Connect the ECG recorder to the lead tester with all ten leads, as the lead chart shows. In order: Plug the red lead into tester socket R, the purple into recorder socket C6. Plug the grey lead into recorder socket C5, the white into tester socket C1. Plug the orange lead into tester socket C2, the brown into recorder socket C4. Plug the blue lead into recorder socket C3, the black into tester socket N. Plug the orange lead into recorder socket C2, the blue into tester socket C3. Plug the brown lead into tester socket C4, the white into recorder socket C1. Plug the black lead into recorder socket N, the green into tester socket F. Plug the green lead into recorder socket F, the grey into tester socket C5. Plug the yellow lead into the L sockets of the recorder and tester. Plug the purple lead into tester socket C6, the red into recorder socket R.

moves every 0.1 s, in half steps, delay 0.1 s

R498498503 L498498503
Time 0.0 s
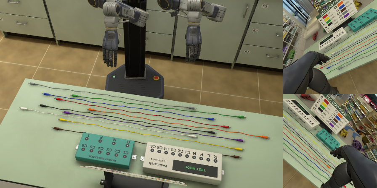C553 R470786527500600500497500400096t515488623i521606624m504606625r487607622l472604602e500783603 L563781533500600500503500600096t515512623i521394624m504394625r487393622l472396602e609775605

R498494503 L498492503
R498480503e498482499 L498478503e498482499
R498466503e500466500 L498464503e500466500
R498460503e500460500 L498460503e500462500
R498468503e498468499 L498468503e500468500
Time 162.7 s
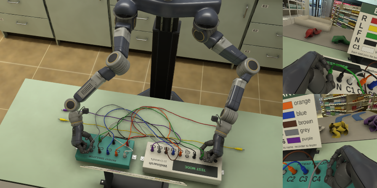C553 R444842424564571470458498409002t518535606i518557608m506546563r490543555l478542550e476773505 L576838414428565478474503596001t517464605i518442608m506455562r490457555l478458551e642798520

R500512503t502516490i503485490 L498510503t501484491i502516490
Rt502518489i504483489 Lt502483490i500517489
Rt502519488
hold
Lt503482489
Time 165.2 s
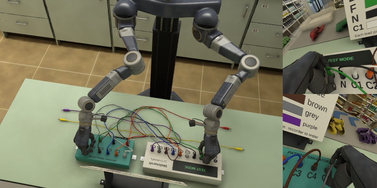C553 R444842424521597489459499409006t518532607i518562608m506544574r490540566l479539559e496773506 L577839414477597492475502597006t518468606i518438608m506457574r490459565l478460559e633775503

R498500503i500495500 L500498503t500495500i500505500
Rt500504500i500495500 L502498501i500505500
Rt500498500i501495500 Lt500502499i500501499
Rt500505496i501494496m500500499r500500499l500500499 Lt501495496i502507495m500500499r500500499l500500499
R499502502t501513492i502488492m500500497r500500497l501500497 Lt502487492i503513491m500500497r500500497l500500497
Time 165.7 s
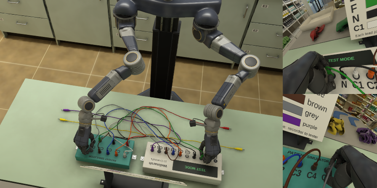C553 R443842424521597489459499409002t518533607i519557608m506544574r490540566l478539560e496773506 L578838414477597492475502597002t518466606i518442608m506457574r490459566l479461560e633775504

Rt502520488i503484489 Lt502481489i503517489l501500497
Rt502518489m500500497r500500497l501501497 Lm500500497r500500497
Rt502520488i504482488m500500497r500500497l501501497 Lt502481489i504518489m500500497r500500497l501499497
R500504503m500500497r500500497 L499504504m500500497e497498498
R499510504m500500497r500500497l500500498 L499508504m500500497r500500497l500500498
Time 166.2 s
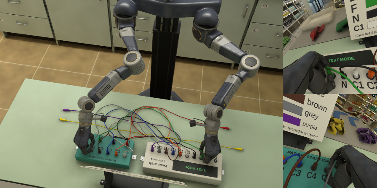C553 R443842424521597489459499409001t518535606i519557608m507544569r490540561l479540555e496773506 L578838414477597492475502597000t517465606i519443608m506456569r490459561l479461555e633775504

R499514504 L501512506t503481488m500500497r500500497l500500498
R499518504m500500497r500501497l500500498 L499516504
R499522504 L499520504m500500497r500499498l500499498
R499524504t503519489m500500497l500501498 L499522504
R500524503m500501498r499501499 L499524504
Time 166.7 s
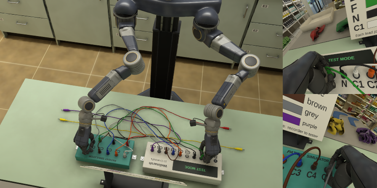C553 R443842425521597488459498409000t518535605i519558608m507544565r491541558l479540552e495773506 L578839414477597491475503597000t518465605i518442608m507456565r490459558l479460552e633775503

R500526503 L498526506t502482489m500499498r499499499l500499499
R501528506 L498528506
R500524503m500500499r500501499l500501499
L498520503t501482490r500499499l500499500
hold
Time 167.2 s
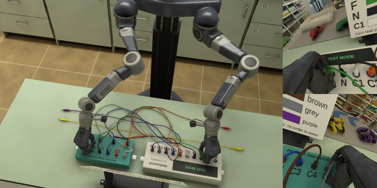C553 R443844425521597488459498409001t519535605i519557607m507545563r490542556l478541551e495775506 L578841414477597491475503597000t519464605i518442608m507455563r490458557l478459551e633776504

hold
hold
L496516505
L496518505
L496520505
L498522506
L498524506
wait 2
R499510504t501510495i502490495 L498512503t500491496i502510495
R499502502t500501500i500499500 L499502502t500500501i500501500
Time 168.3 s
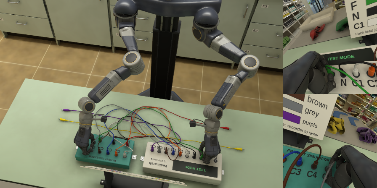C553 R443844425521597488459498409001t519535605i519557607m507545562r490542556l478542551e495775506 L578841414477597490475504597000t519464605i518442608m507455563r490457556l478458551e633776504

R499502502t500498500i500501500 L499500502t500502500i500499500
R500500503t500497501i499503500 Lt500503501i499497500
R499500504t499496501i499504500 Lt500504501i499496500
R496498505t499496500i499504500 L502498504t500504500i499496500
R491492508t499498499i499504500m500499503r500499502l500499502 L509492507i500496500m500500502r500501501l500501501e505492504
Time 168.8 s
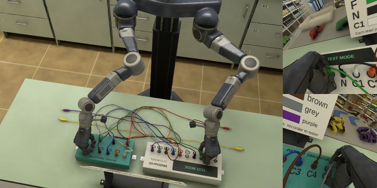C553 R443844425521597489459499409006t519532606i518560607m507545562r490542556l478542551e495774506 L578841414477597492475502597005t519468606i518440608m507455563r490457556l478458551e633776504

R482484514t500499500m500499506r500499504l500499503 L519484512t499501500m500501506r500503503l500500503e511488509
R467470522i500502500m500500507l501498506 L535470517r500502506l500501504e522482517
R454458532502500501500t500500501m500500506r500499506l500499504e481472495 L549458521500500497500m500500506r500501504l501502506e532474528
R447452545504498514500m500500506l500500502 L557454525500506484500m500500506r500500503
R446452552507496526500t499500500r500499505l500500502 L559456526499510472500r500500502l500500502
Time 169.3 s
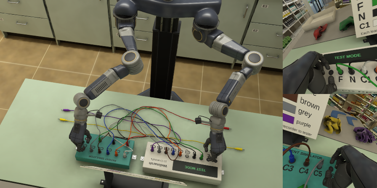C553 R436838429521597490459499409010t518529606i518564607m507544570r490541561l478540556e493770505 L586835417478597492475503597009t518470606i518436608m507456569r490460561l478459556e639771508

R450458557510494533500r500500502 L557462527502512466500r500500502l500500502
R449464562508492535500r500500502 L557468527501512463500m500500501r500500502e507454513
R448472566510492536500l501500502 L557476527501512463500r500500502e506454515
R447478570510494536500 L557484527501512463500r500500502l501501501e508460519
R449488572510494536500 L556492529500512464500
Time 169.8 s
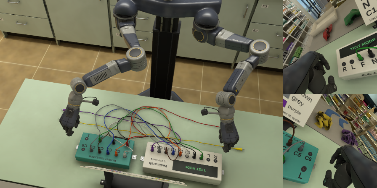C553 R421827445492600497465495407010t517529606i518564607m507544574r490540566l478540558e499767506 L603826424508599493488508599009t518470606i518436608m507456574r490460564l478460559e644759515

R450496570510494536500l500499501e519520505 L556500529500512464500e512496517
R453508570511494534500 L555510528501512463500e515512517
R457520568511494534500 L549520526501512463500
R460532560510494536500 L544532525500512464500
R462540554508494535500 L541540522500512464500
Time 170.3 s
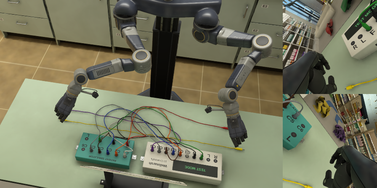C553 R407827464459591505472493404010t517529606i518564607m507544574r490540566l479539560e505774508 L620827430540591490502510600009t518470606i518436608m507456574r490460566l479461560e647757520

R467552548508494535500 L535552517500512464500
R473562540508494535500e514598534 L527560514500512464500e492532481
R482564529508496529500e510588536 L518562509501510470500e489536476
R488560516505496519500e504572534 L512558504499506479500e489540479
R494550508503498510500e499536517 L506550502499504489500e490538484
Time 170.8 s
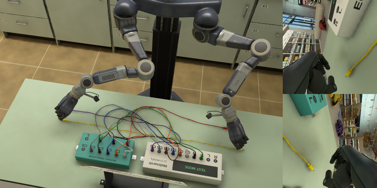C553 R398841475433573509480494402010t517529606i518564607m507544574r490540566l479539560e510798516 L630841434566574485516506599009t518470606i518436608m507456574r490460566l479461560e647763518

R496536505e494528513 L502536501
R499520502e495520509 L499518502
L499504502
hold
hold
